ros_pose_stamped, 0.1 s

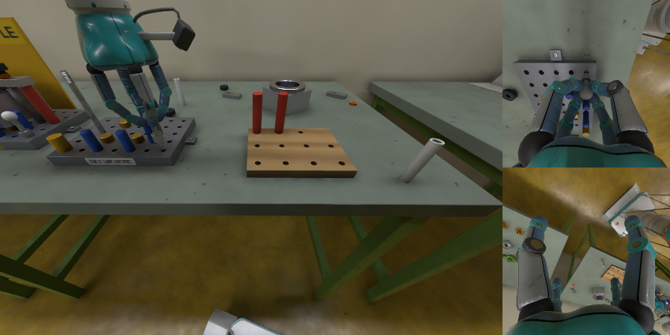R 313 -440 1195, 0 -1 -100, 0 100 -1, 126, tips 0 -73 123, 72 0 123, 0 72 123, -72 0 123. L 355 269 909, 0 0 -100, -46 -89 0, 10, tips 0 13 123, 13 0 123, 0 -11 124, -11 0 123. Base. Camera 157 26 1030, 71 23 -66, 31 -95 0
right_pose: {position: {x: 0.3127, y: -0.4398, z: 1.1953}, orientation: {x: -0.001, y: -1.000, z: 0.006, w: 0.002}}
right_gripper: {position: 0.1261}
right_thumb: {thumb_x: 0.0000, thumb_y: -0.0726, thumb_z: 0.1232}
right_index: {index_x: 0.0724, index_y: 0.0000, index_z: 0.1233}
right_middle: {middle_x: 0.0000, middle_y: 0.0724, middle_z: 0.1233}
right_ring: {ring_x: -0.0724, ring_y: 0.0000, ring_z: 0.1233}
left_pose: {position: {x: 0.3551, y: 0.2687, z: 0.9092}, orientation: {x: 0.972, y: -0.236, z: 0.002, w: 0.001}}
left_gripper: {position: 0.0100}
left_thumb: {thumb_x: 0.0000, thumb_y: 0.0125, thumb_z: 0.1229}
left_index: {index_x: 0.0126, index_y: 0.0000, index_z: 0.1225}
left_middle: {middle_x: 0.0000, middle_y: -0.0108, middle_z: 0.1235}
left_ring: {ring_x: -0.0112, ring_y: 0.0000, ring_z: 0.1228}
base: {forward: 0.0000, left: 0.0000, turn_left: 0.000}

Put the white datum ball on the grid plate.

right_pose: {position: {x: 0.3128, y: -0.4400, z: 1.1953}, orientation: {x: -0.001, y: -1.000, z: 0.005, w: 0.002}}
left_pose: {position: {x: 0.3556, y: 0.2685, z: 0.9096}, orientation: {x: 0.972, y: -0.236, z: 0.002, w: 0.001}}
left_gripper: {position: 0.0000}
left_thumb: {thumb_x: 0.0000, thumb_y: 0.0011, thumb_z: 0.1169}
left_index: {index_x: -0.0024, index_y: 0.0010, index_z: 0.1135}
left_middle: {middle_x: 0.0020, middle_y: 0.0062, middle_z: 0.1143}
left_ring: {ring_x: 0.0038, ring_y: 0.0010, ring_z: 0.1139}
base: {forward: -0.0002, left: 0.0000, turn_left: 0.000}
